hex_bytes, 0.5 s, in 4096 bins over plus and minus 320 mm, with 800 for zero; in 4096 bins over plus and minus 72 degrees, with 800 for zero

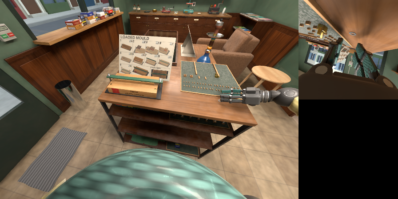R 465 442 429, -73 47 50, -56 0 -83, 40. Camera 492, 0 74 67, 100 0 0

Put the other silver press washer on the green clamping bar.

86780483B8027EB7FEC48
